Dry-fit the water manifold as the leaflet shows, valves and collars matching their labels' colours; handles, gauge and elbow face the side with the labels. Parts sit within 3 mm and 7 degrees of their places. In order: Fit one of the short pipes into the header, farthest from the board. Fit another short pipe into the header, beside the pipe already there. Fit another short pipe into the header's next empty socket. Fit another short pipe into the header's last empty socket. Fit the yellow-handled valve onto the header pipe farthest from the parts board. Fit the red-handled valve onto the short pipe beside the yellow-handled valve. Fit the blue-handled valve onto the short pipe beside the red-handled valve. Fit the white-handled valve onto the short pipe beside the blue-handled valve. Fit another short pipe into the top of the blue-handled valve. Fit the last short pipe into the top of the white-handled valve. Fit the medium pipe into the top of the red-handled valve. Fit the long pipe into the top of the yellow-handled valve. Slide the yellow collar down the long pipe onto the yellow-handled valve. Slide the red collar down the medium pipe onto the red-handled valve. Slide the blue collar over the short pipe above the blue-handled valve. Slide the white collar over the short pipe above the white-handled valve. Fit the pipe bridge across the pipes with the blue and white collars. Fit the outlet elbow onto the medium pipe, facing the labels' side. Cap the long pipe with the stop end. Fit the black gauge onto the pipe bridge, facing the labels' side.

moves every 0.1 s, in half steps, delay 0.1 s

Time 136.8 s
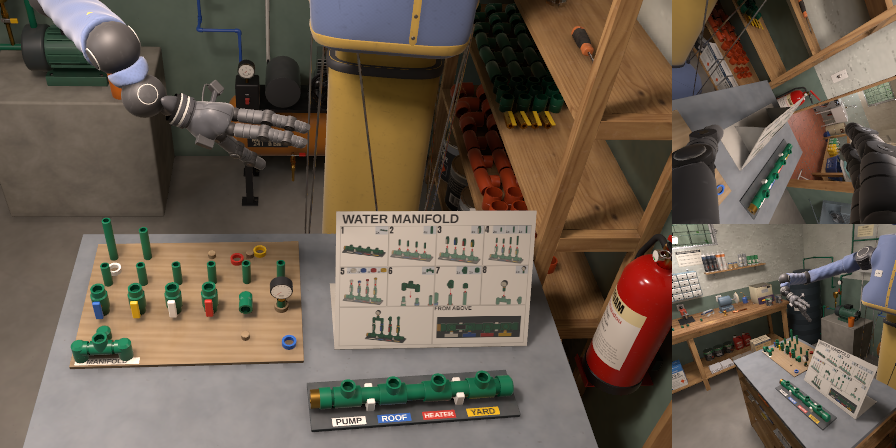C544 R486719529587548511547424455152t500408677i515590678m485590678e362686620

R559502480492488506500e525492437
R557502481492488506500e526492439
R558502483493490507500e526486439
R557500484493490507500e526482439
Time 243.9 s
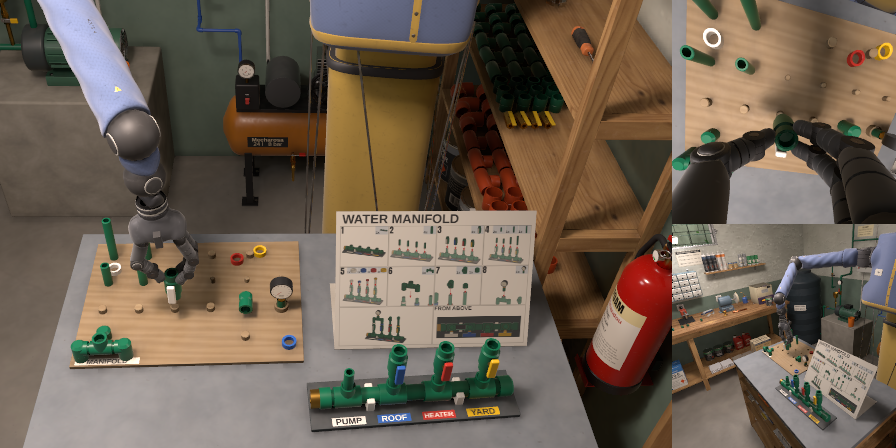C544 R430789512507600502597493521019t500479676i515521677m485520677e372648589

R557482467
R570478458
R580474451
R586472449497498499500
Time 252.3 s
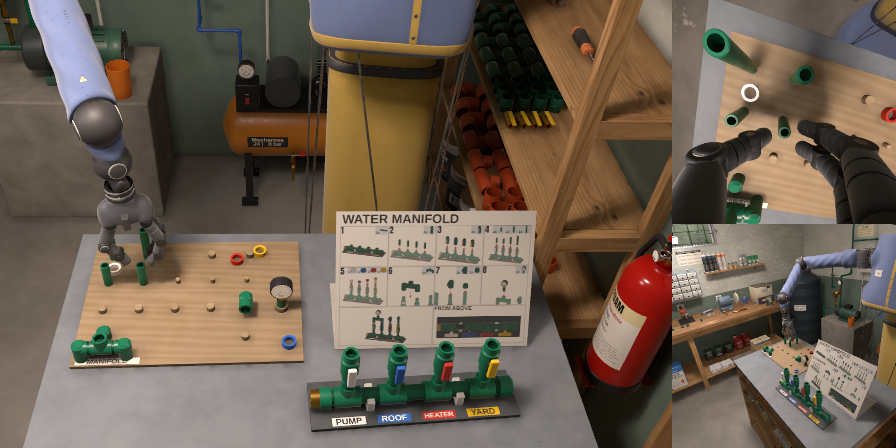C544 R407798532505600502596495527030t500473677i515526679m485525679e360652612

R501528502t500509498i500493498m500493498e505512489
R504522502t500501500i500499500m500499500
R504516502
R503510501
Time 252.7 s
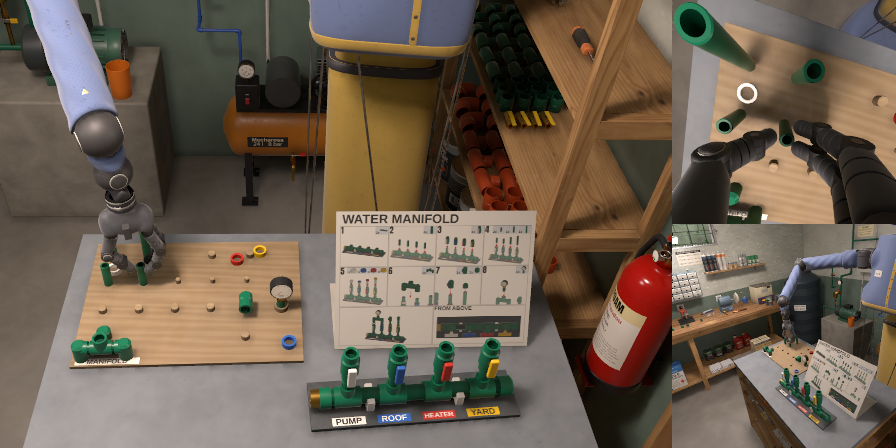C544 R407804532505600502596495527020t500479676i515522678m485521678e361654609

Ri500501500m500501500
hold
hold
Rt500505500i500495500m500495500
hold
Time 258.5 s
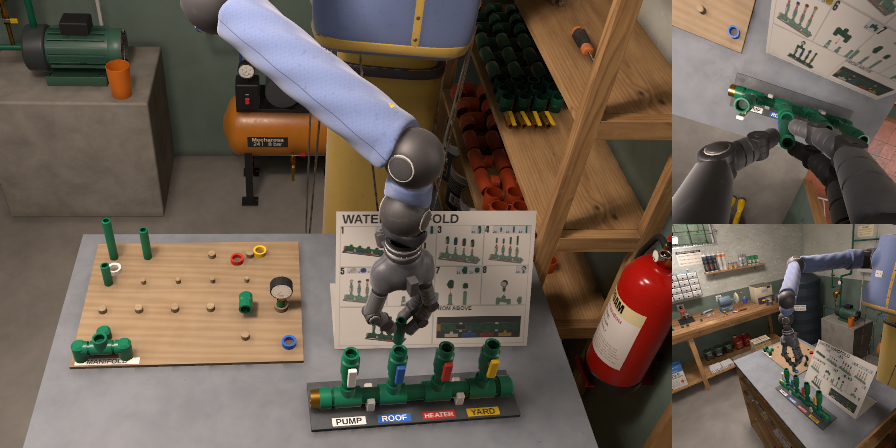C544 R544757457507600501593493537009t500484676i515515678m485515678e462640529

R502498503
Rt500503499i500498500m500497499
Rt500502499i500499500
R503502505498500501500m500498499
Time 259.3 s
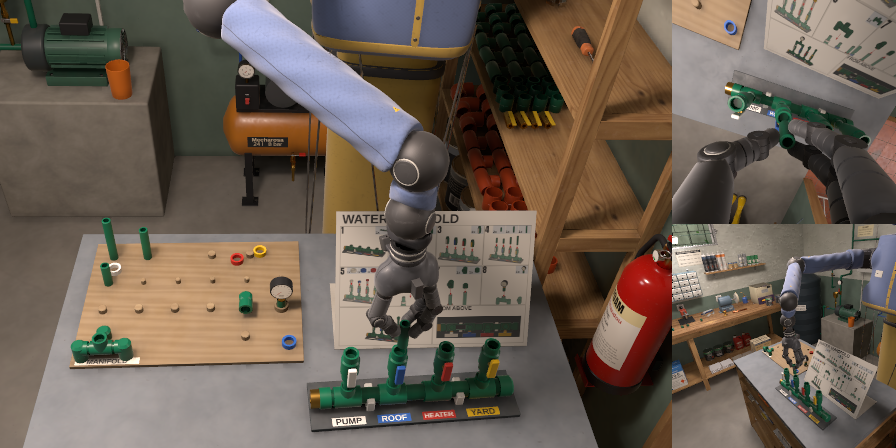C544 R545760458506600499593494537009t500484676i515515678m485515678e462642529

R502516503
R504514502
R504512502t500504499i500498499
R502514503t500503499
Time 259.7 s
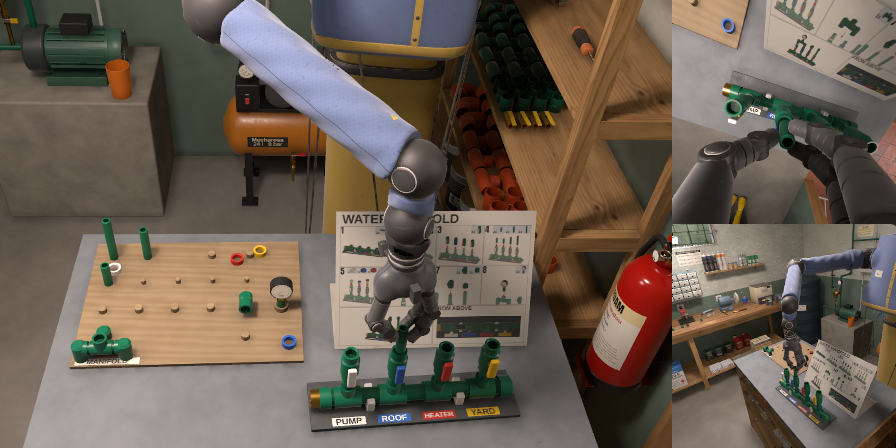C544 R545764459506600499593495537009t500484676i515515678m485515678e462644529

R502516503
R501514502
R501512502e511506498
R501508502e509506496
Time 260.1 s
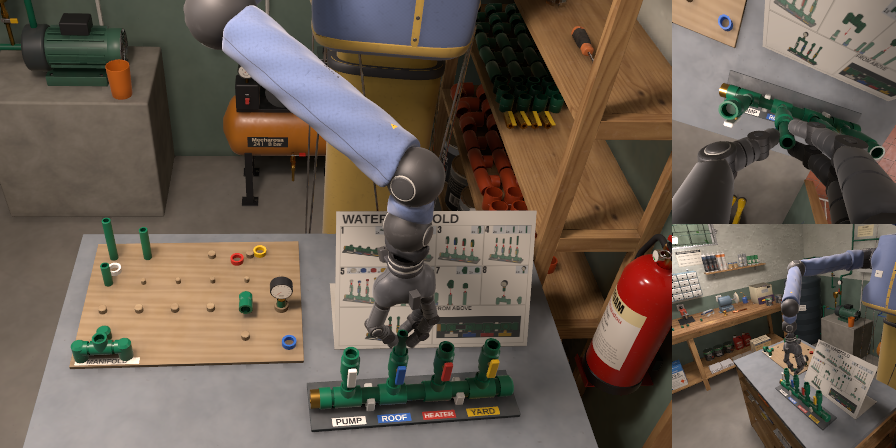C544 R545768459506600499593495537008t500484677i515515677m485515678e463647529

R504502502
hold
hold
R501500502t500504499m500496499
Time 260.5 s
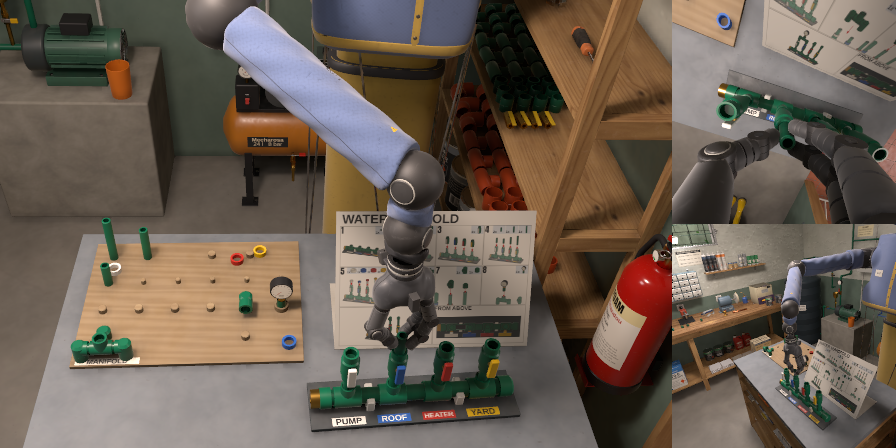C544 R545769459506600499593495537008t500484676i515515677m485515678e463647529

Rt500502500i500499500m500498500
R501498502t500499500i500499500m500500501
R502496503t500498500i500502500m500502500
Rt500497500i500503500m500503500
R501492502t500496500i500505500m500504499
R501482502t500492500i500509500m500509500
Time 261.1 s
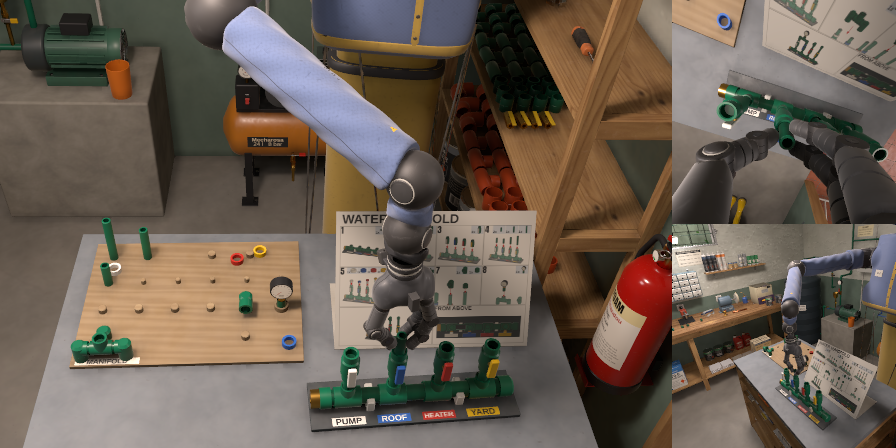C544 R545769459506600499593495537013t500481677i515517677m485517678e463647529

R502470503t500489500i500511501m500512500
R501458504i500510501
R488456511t500494500
R469464518i500503500m500502500
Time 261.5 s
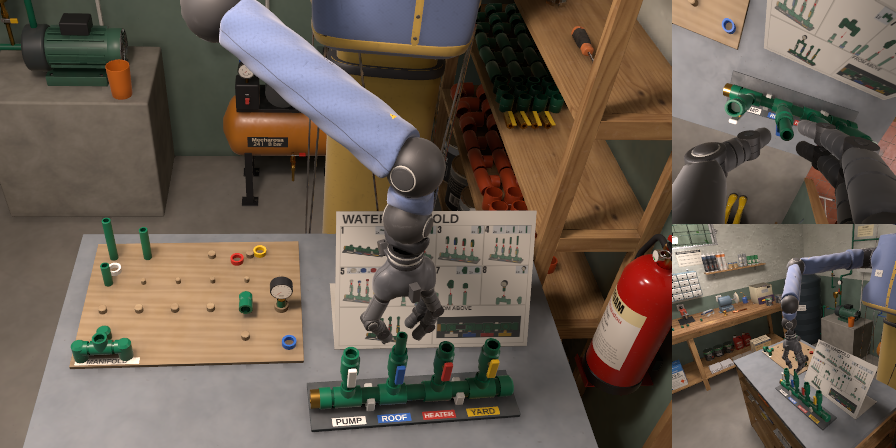C544 R544762459506600499593495537034t500471677i515528678m485528678e462643529

R447478528
R424490537e425490521
R409504544500498500500e415492528
R407510548
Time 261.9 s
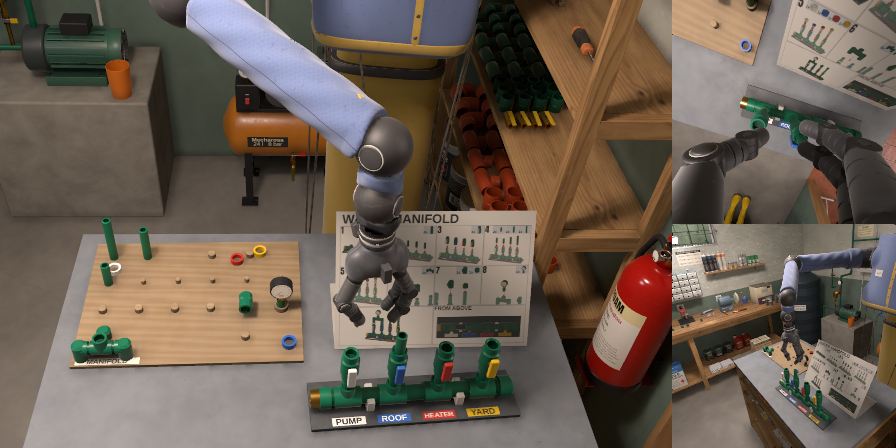C544 R530758465506600498593495537037t500469677i515529678m485529678e448639533

R410516549503498501500
R407518545
R409522547
R409522547e424508541
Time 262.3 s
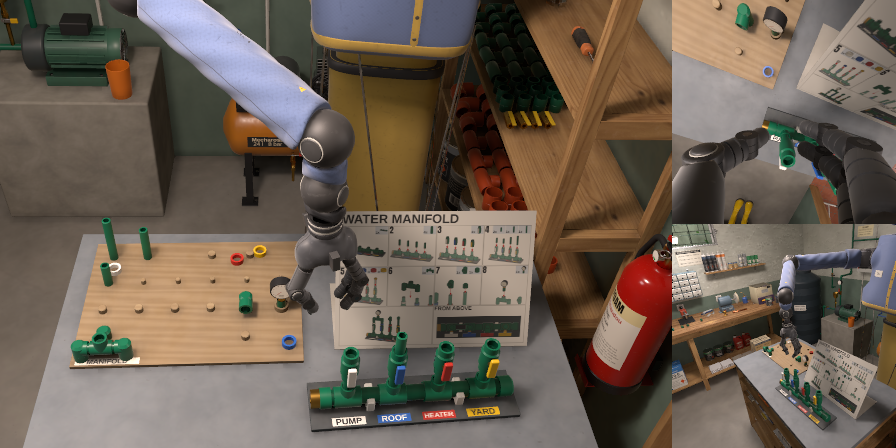C544 R508763475506600499592495538038t500469677i515529678m485529678e427640541

R410522546503498501500
R406522546
R406524546
R407524548501498502500e429512552
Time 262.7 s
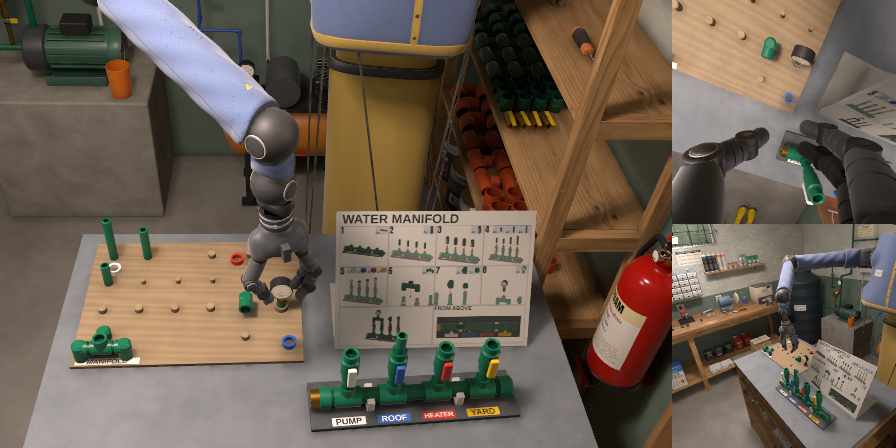C544 R487768485506600500592495539038t500469677i515529678m485529678e409641551

R407524548e436508552
R407522545e436506555
R410520546
R409522547501498502500
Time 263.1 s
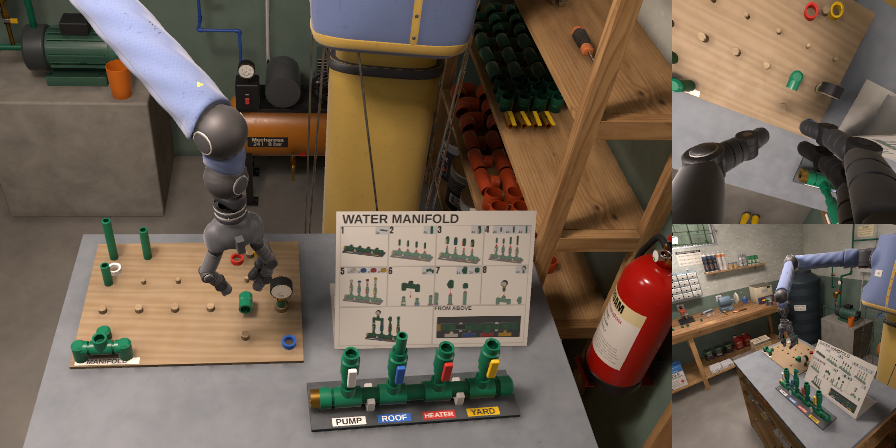C544 R466774495506600500592495540038t500469677i515529678m485529678e394643563

R407526548
R407522545e446510563
R407522545502498499500e450508562
R407520545e451510564
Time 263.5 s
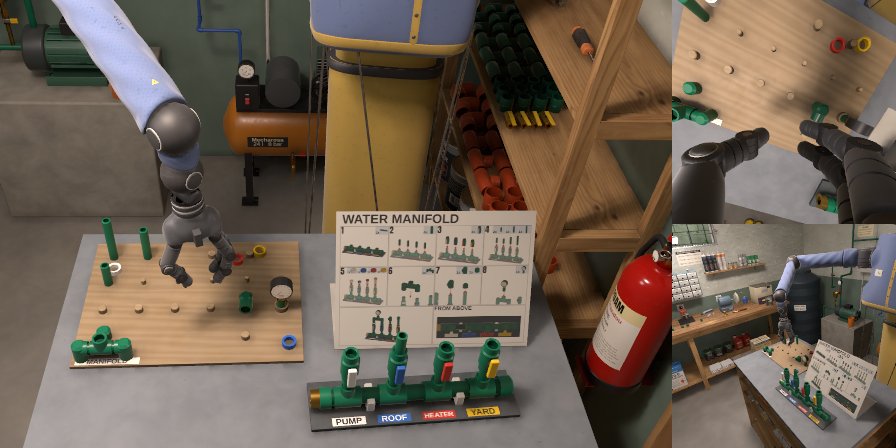C544 R445780505505600501591495541038t500469677i515529678m485529678e380645577

R409520547501498502500e456508561
R407522548e459508561
R407522545e461508560
R407524548
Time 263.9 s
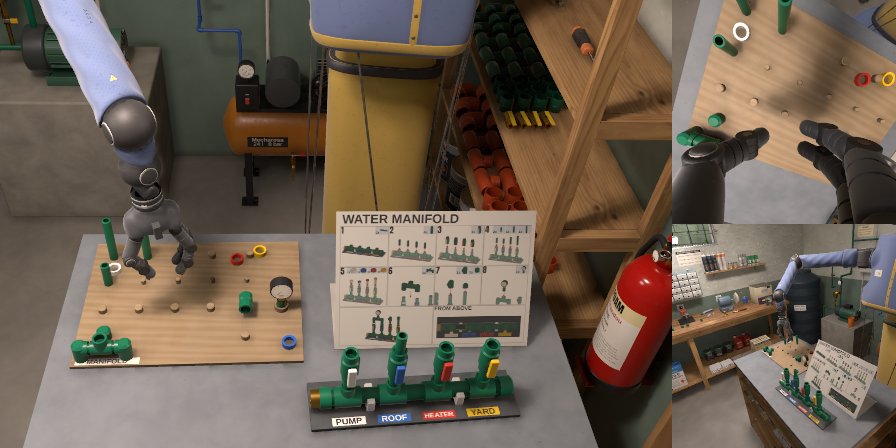C544 R424785514505600502591495542038t500469677i515529678m485529678e370646592

R409522547501498502500
R409522547
R412520545
R419518540e479506548
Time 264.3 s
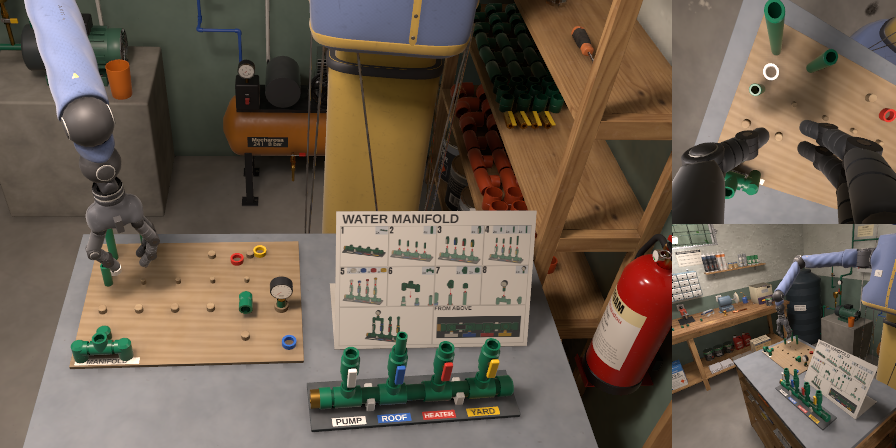C544 R402791524505600502590494543038t500469677i515529678m485529678e362648606

R432516536e485502539
R452510525
R471504515
R490498507
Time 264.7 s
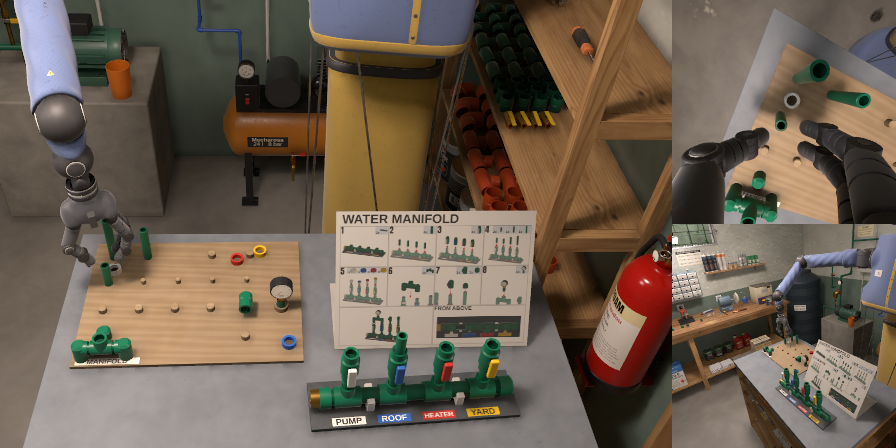C544 R389795530505600502590494543038t500469677i515529678m485529678e358649616

hold
hold
R501508502t500505500i500496500m500496500
R501520502i500495500m500495500
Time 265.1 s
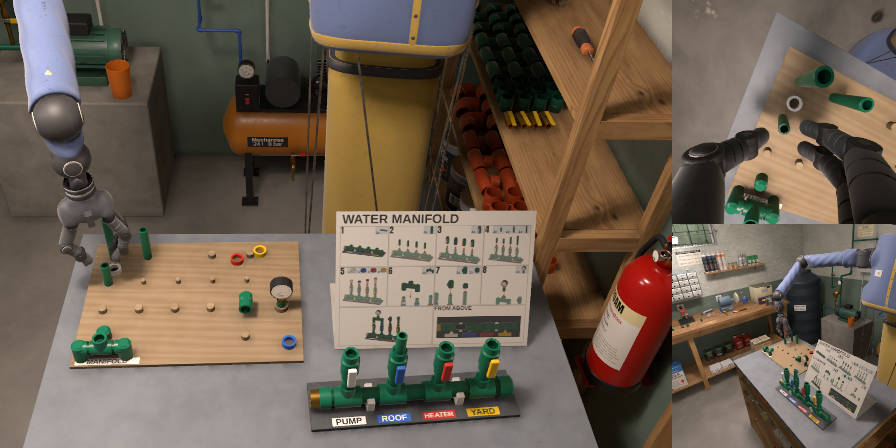C544 R388795531505600502590495543037t500469677i515529678m485529678e357649617

R499526503t500505500i500495500m500495500
R499528503t500503499i500498499m500498499
R501526502t500510497i500493498m500493498
R504522502t500503499i500498499m500498499
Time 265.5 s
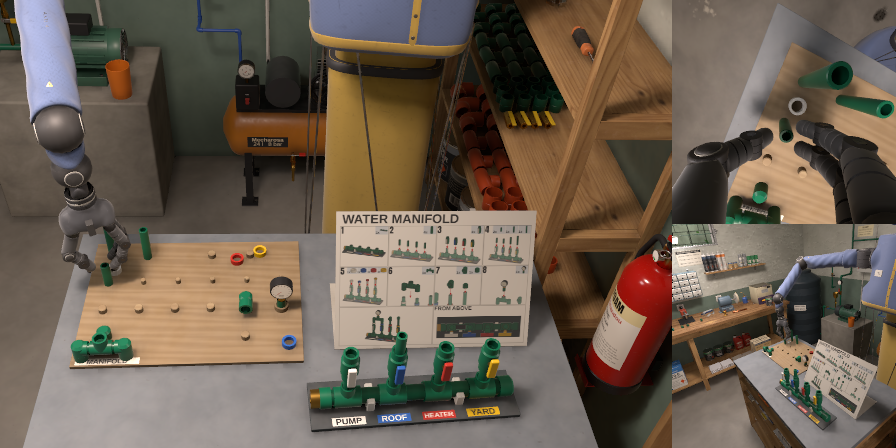C544 R387802531505600502590495543027t500475676i515524678m485524678e358652615

R504514502t500507498i500494499m500494499
R501508502t500496501i500502501m500502501
R501502502i500502501
Rt500495502
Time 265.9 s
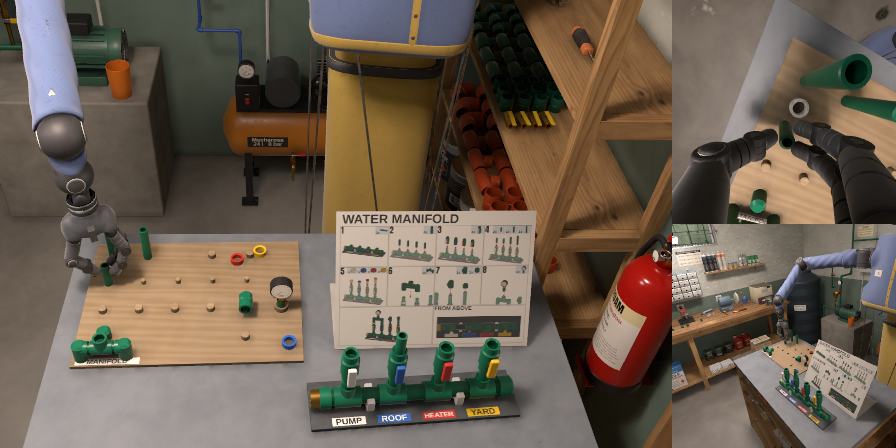C544 R387805531505600502590495543019t500479675i515521677m485521677e359654613

hold
hold
Rt500505500i500496500m500496500
hold
Rt500505500m500496500
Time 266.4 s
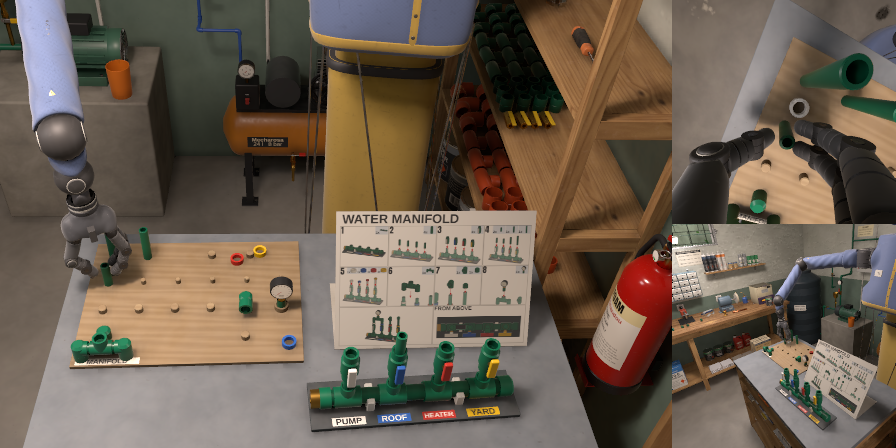C544 R387805531505600502590495543021t500478677i515521678m485521678e359654613

Rt500505500i500496500m500496500
Ri500496500m500496500
Rt500501500i500501500m500500501
Rt500508497i500495498m500494498
